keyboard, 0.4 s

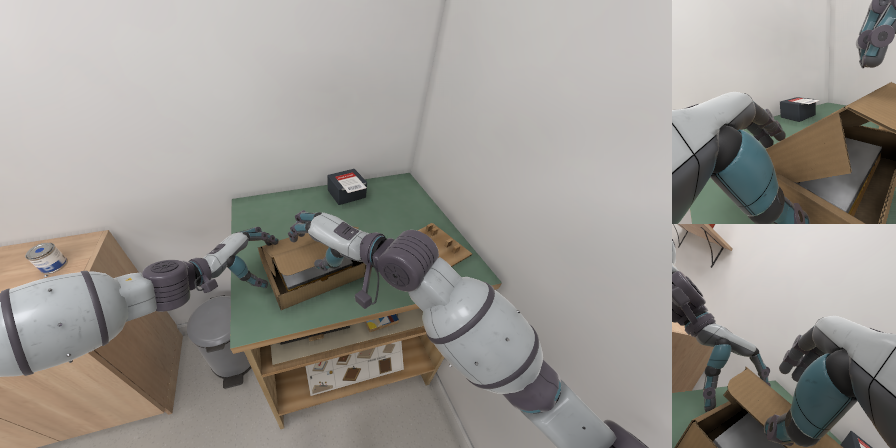R -63 493 462, -47 80 38, -62 -60 50, 62, tips 21 17 153, 30 99 155, 6 99 154. L -190 607 524, 59 76 27, -10 41 -91, 100, tips 21 2 153, 30 -118 155, 5 -118 155. Base. Head -3 42. Camera 1547, 0 67 74, 100 0 0

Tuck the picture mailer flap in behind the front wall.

R> a4 f2 w18 L> f1 s1 x2 index -1 0 -1
